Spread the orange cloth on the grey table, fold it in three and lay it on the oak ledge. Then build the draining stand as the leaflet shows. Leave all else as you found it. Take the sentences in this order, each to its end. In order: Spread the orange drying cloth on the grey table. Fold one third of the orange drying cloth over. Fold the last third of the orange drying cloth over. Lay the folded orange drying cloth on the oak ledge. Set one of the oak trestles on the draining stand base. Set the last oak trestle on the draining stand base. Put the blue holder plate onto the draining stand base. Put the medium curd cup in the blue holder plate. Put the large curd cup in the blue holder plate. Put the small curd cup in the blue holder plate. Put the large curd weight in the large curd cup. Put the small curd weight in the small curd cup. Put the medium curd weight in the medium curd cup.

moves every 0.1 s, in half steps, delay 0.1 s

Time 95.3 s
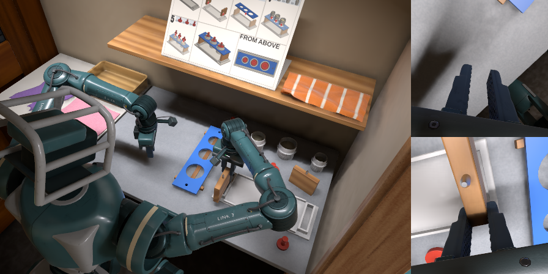C547 R525730422500600501412499547019e546670350 L456721436501600500496500400020e387663465

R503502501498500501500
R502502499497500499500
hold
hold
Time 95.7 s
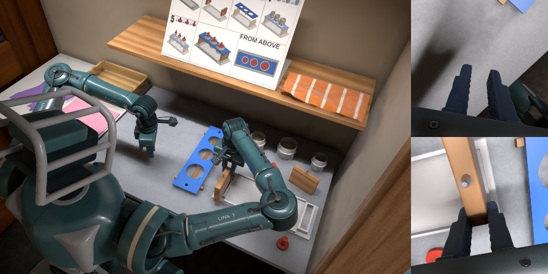C547 R526730422500600501412499548019e546671350 L457722436500600500496500400020e387663465

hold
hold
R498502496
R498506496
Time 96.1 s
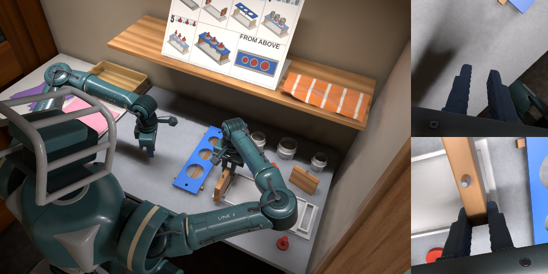C547 R525730422500600501412500547019e546671350 L457722436500600500496500400020e387663465

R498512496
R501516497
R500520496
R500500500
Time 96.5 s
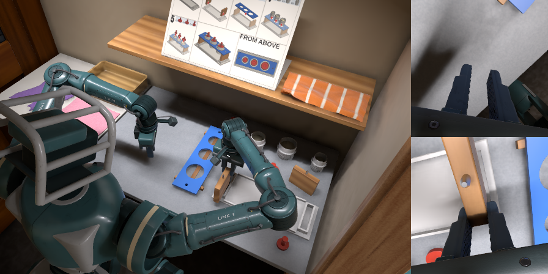C547 R525730422500600500412500547019e546671350 L457721436500600500497500400020e387663465

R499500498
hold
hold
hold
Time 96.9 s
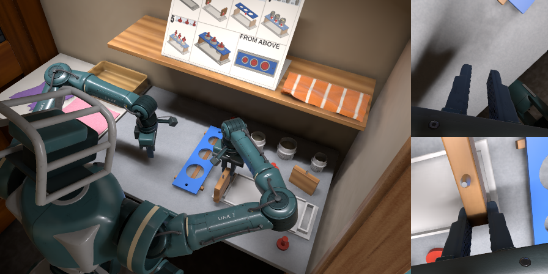C547 R525730422500600501412500547019e546671350 L457722436500600500496500400020e387663465

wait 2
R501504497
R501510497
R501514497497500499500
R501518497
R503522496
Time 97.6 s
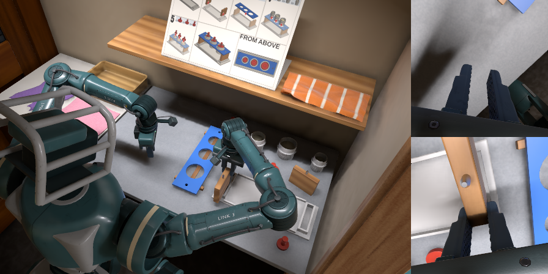C547 R525730422500600499412500547019e546671351 L457721436500600500497500400020e387663465

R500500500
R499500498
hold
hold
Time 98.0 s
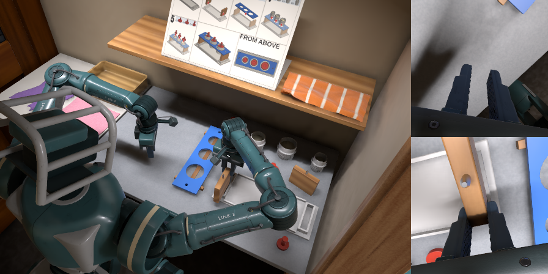C547 R525730422500600500412500547019e546671351 L457722436500600500496500400020e387663465

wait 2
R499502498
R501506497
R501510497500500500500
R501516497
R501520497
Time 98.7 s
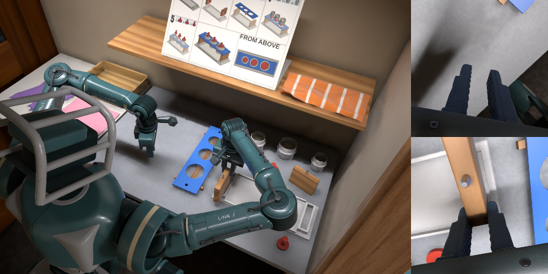C547 R525730422500600500412500547019e546671351 L457721436500600500496500400020e387663465

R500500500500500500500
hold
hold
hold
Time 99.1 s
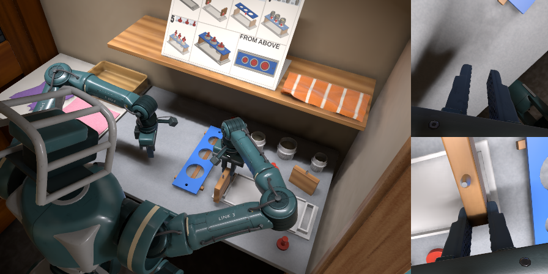C547 R525730422500600500412500547019e546671350 L457722436500600500496500400020e387663465

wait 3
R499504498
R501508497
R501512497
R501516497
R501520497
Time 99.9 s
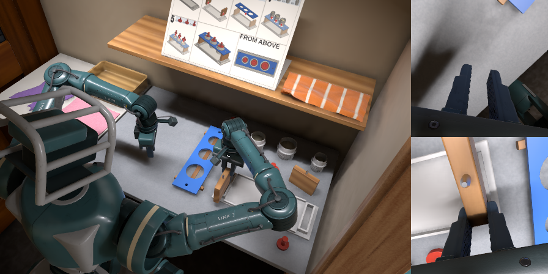C547 R525730422500600499412500547019e546671351 L457721436500600500496500400020e387663465

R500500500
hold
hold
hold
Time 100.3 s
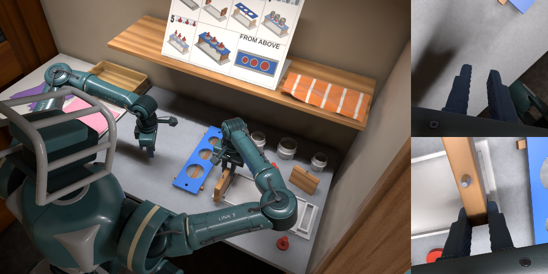C547 R525730422500600500412500547019e546672350 L457722436500600500496500400020e387663465

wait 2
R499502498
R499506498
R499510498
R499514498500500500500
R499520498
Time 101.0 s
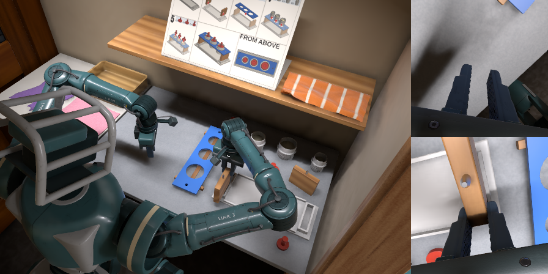C547 R525730422500600500412500547019e546672351 L457721436500600500496500400020e387663465

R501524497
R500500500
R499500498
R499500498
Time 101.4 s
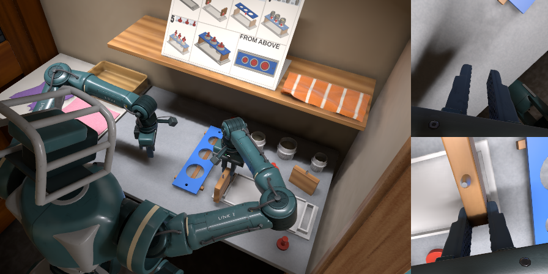C547 R525730422500600500412500547019e546672350 L457722436500600500496500400020e387663465

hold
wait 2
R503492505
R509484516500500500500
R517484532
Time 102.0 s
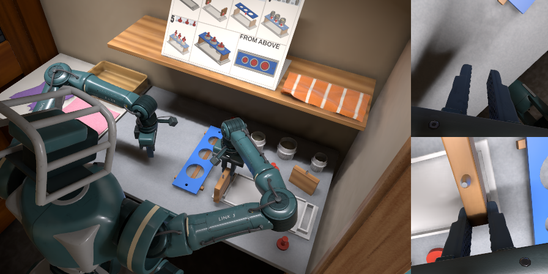C547 R526729422500600500412500547019e546671351 L457722436500600500496500400020e387663465

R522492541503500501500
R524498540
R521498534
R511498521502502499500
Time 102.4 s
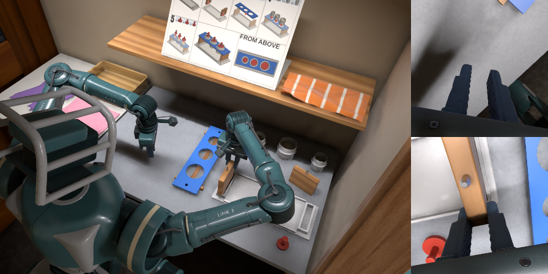C547 R530728430500600501412499547019e545671357 L457722436500600500496500400020e387663465

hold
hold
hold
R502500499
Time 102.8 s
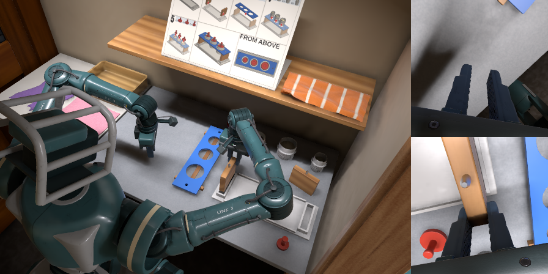C547 R531727432500600502412499548019e545671358 L457722436500600500496500400020e387663465

R501504497
R498508496500498500500
R498510496
R499512498
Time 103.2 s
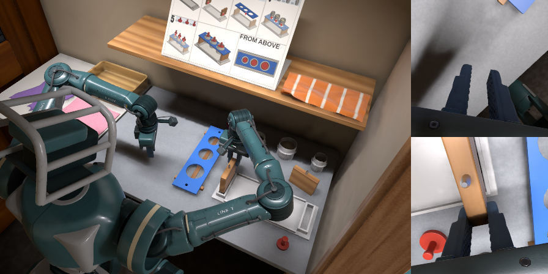C547 R531729431500600502412499547019e545672357 L457722436500600500496500400020e387663465

R499512498
R497512499
R497510499
R500512500e499498503
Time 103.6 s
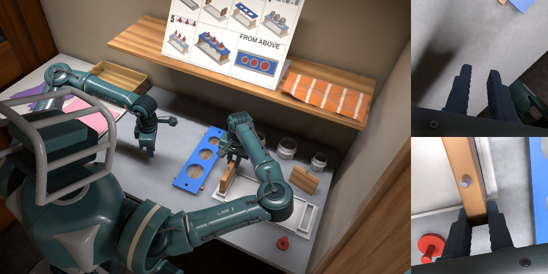C547 R531731431500600502412499547019e545673357 L457722436500600500496500400020e387663465

R500512500e499498503
R500512500e500500500
R499510498
R499510498
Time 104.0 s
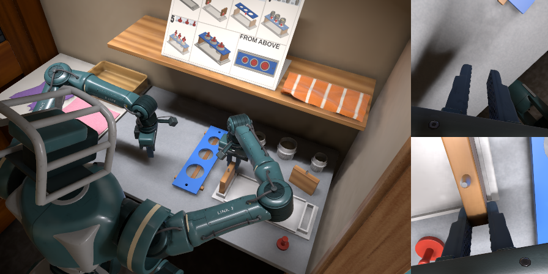C547 R531734431500600502412499547019e545673357 L457722436500600500496500400020e387663465

R500506500498500501500
hold
hold
hold
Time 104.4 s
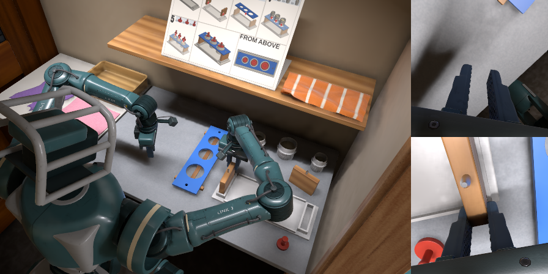C547 R531734431500600502412499547019e545673358 L457722436500600500496500400020e387663465

R500500500
hold
hold
hold
R500500500500500500513
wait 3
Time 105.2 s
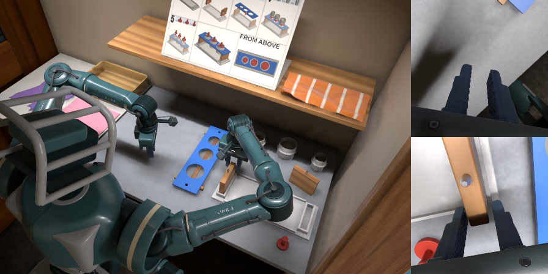C547 R531734431500600502412499547032e545673358 L457722436500600500496500400020e387663465

hold
hold
R500478500
R506456499500500500514
R536452494504504498500
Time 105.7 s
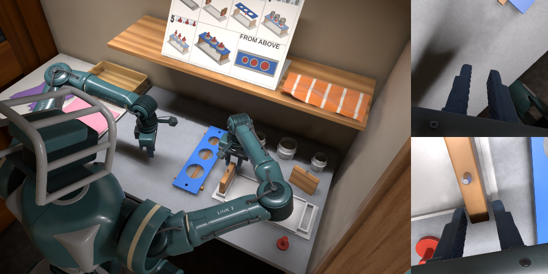C547 R531730431500600502412499547038e545672357 L457722436500600500496500400020e387663465

R569468488507508496534
R593482484508510493500
R602490483508512493500e506504465
R606488482510514493500e504502466
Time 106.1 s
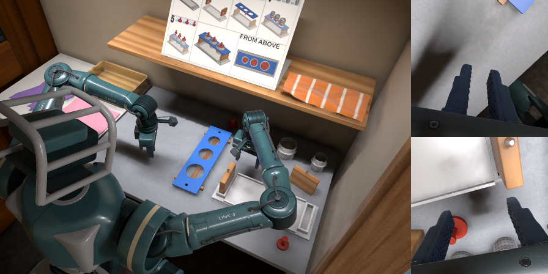C547 R548725428504600507415500553072e546672350 L457722436500600500496500400020e387663465

R604482478511516492539
R602476475510518490500
R602476475510518490500
R601492482510516490500
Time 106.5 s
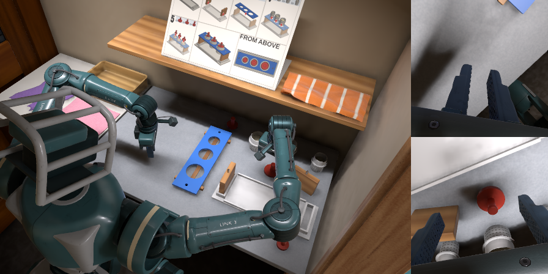C547 R569721423511598514422500563098e547674343 L457722436500600500496500400020e387663465

R603514488510512493500
R597536495506508494500e502512512
R590546499504508495500e501510522
R572544502504506495500
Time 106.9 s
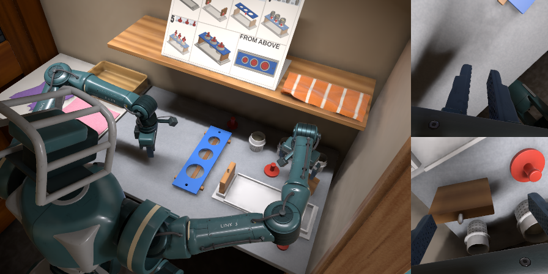C547 R590726421516597518427499569110e548676345 L457721436500600500497500400020e387663465

R548536501
R526520502
hold
hold
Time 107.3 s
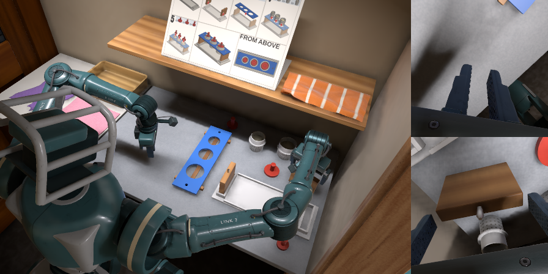C547 R597731421517597519428499570110e548678348 L457722436500600500496500400020e387663465

hold
R501516502
R501532502501502497500
R501544502
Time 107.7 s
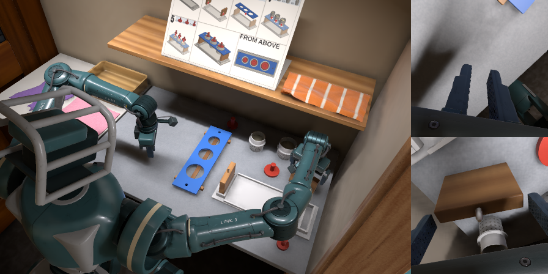C547 R597734422518597519429500570110e548679348 L457722436500600500496500400020e387663465

R500546500
R500544500
R499536498
R499520498
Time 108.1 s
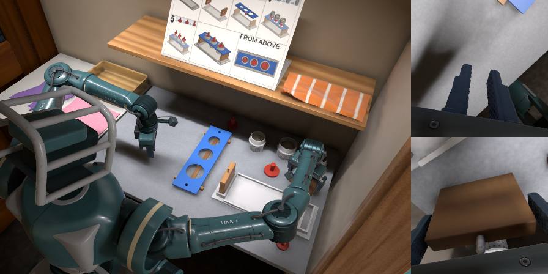C547 R597743422519596519429500570110e548682348 L457722436500600500496500400020e387663465

hold
hold
R501500502501500502460
R501500502501500502460
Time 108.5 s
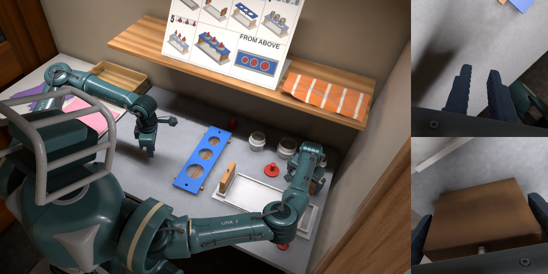C547 R597743422518596519429500570108e548683348 L457722436500600500496500400020e387663465

R498500501500500500460
R500498500500500500460
R500500500500500500490
R500500500500500500490
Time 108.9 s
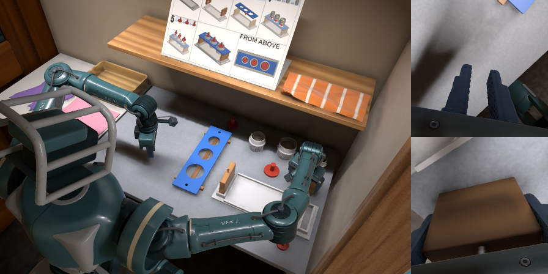C547 R597743422518597519429499570100e548683348 L457722436500600500496500400020e387663465

R500498500500500500490
R500500500
hold
hold
hold
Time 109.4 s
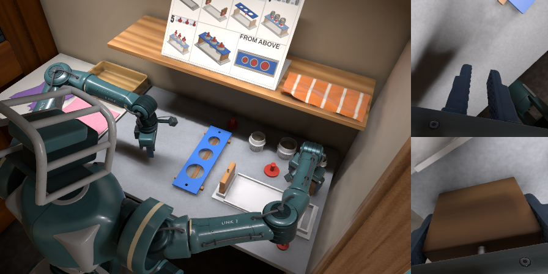C547 R597744422518597519429499570100e548683348 L457722436500600500496500400020e387663465

R500484496500504500500
R501468488499512498500
R499462478499524498500e499478480
R497468470500532500500
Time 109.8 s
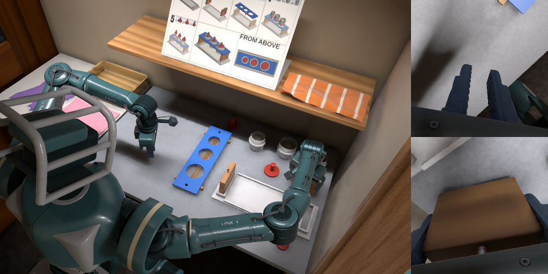C547 R597739419520596517435500576100e548681346 L457722436500600500496500400020e387663465

R495470466500536500500
R497472465500536500500
R497472465500536500500
R497472465500536500500
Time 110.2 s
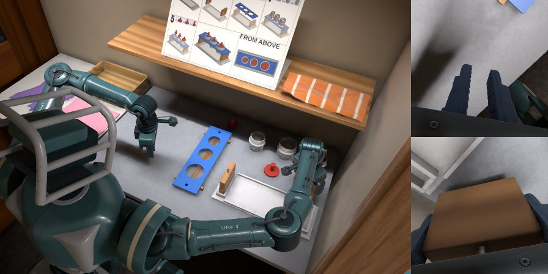C547 R596733412524596512457500590100e548679340 L457722436500600500496500400020e387663465

R495470466500534500500
R496470463500536500500
R495470462500536500500
R494472460500536500500
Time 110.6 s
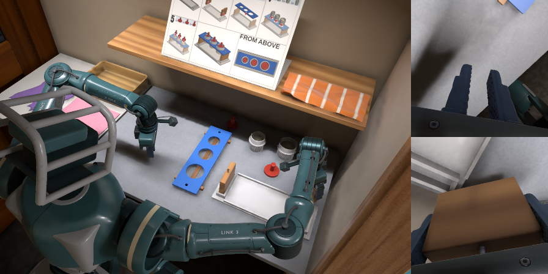C547 R595727405526596505482499598100e548678335 L457722436500600500496500400020e387663465

R489476458500536500500
R489482454498536501500
R491498457498536501500
R496514463500536500500
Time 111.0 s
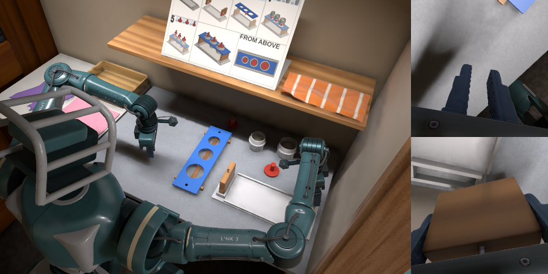C547 R593724396526597498508500600100e547679330 L457722436500600500496500400020e387663465

R499524469500536500500e498506483
R499526469500534500500e499500489
R499526469500534500500e499504489
R500526470500534500500
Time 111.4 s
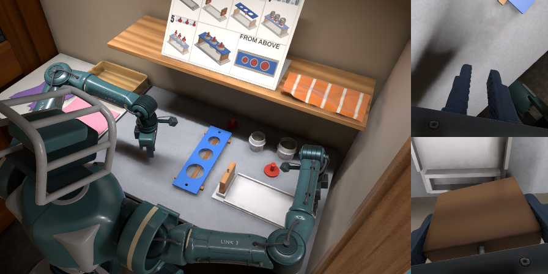C547 R593729389524597492533499595100e547680327 L457722436500600500496500400020e387663465

R499524478500528500500
R499520485500520500500
R498512492
hold
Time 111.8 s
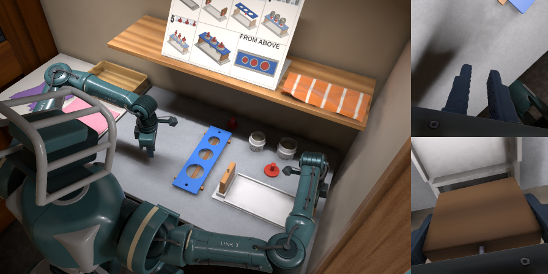C547 R593734386523597488547500588100e547681325 L457722436500600500496500400020e387663465

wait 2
R500500500
R499506498500502500500
R499510498
R498510496
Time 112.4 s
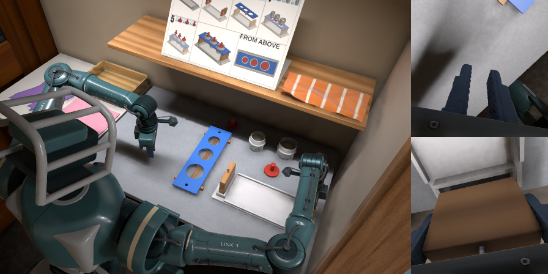C547 R592735385523597488547500588100e547682325 L457722436500600500496500400020e387663465

R499510498
R499510498
R500510500
R500510500
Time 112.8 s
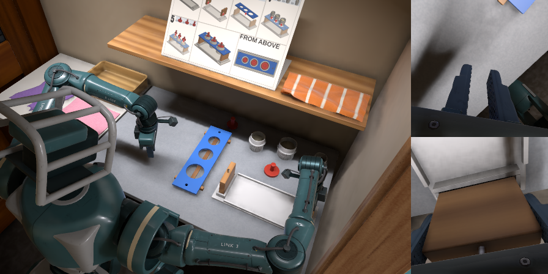C547 R592737385523597488547500588100e547682325 L457722436500600500496500400020e387663465

R500512500
R500512500
R500510500
R500510500
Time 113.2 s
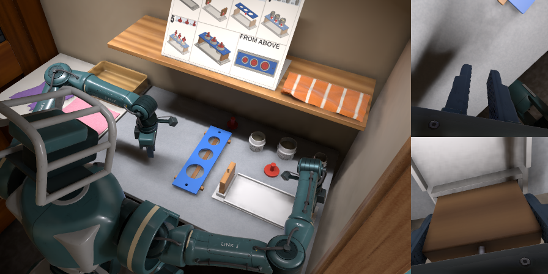C547 R592739385523597488547500588100e547683325 L457722436500600500496500400020e387663465

R498510501
R498510501
R498508501501500502500
hold
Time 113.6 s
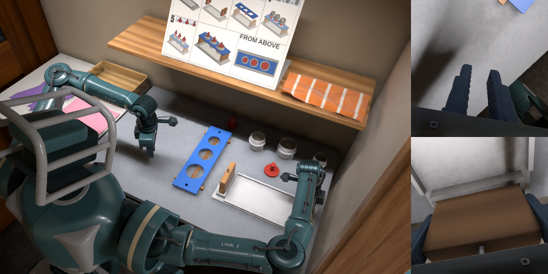C547 R592741385523597488548499588100e547683325 L457722436500600500496500400020e387663465

hold
R500500500500500500500
hold
hold
hold
R501500502500500500510
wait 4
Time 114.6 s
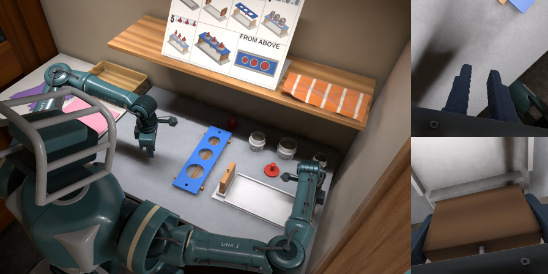C547 R592741385523597489548499588100e547683325 L457722436500600500496500400020e387663465

hold
hold
hold
R499474498498500501500
R496446500
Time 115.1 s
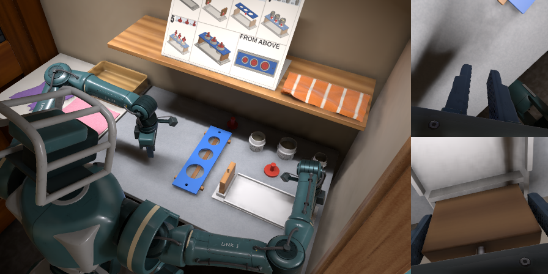C547 R592741385523597488548499588110e547683325 L457722436500600500496500400020e387663465

R489424508499494503500
R476422520499488503500
R455438538497478504500
R432460555498468505500
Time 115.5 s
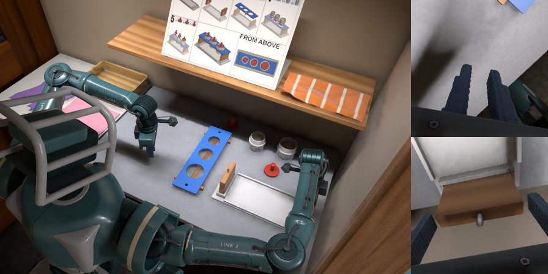C547 R589726388522597489542500591110e547680327 L457722436500600500496500400020e387663465

R420476563498464508500e501478527
R419480564498462508500e500474530
R419478564497462506500
R419478564498462508500
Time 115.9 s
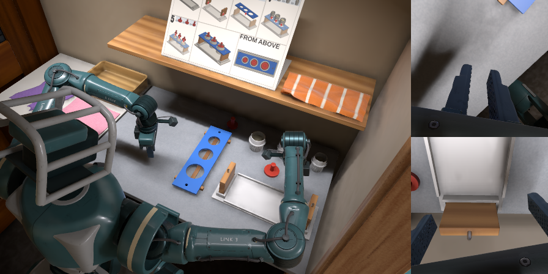C547 R573720401520598493517503598110e547675333 L457721436500600500496500400020e387663465

R417476565498462508500
R420474566499462507500
R418472567499462507500e491468555
R417472570498462508500
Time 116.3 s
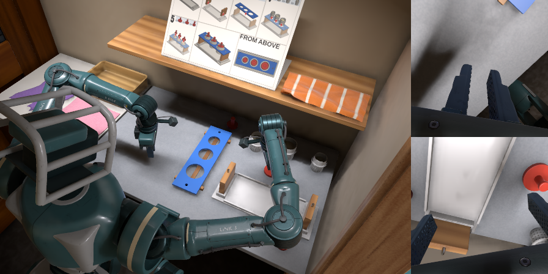C547 R556715414517599497489505599110e546670344 L457722436500600500496500400020e387663465

R419474569498464508500
R420480566498464508500
R422494562499462507500
R427508558499462507500e483490557
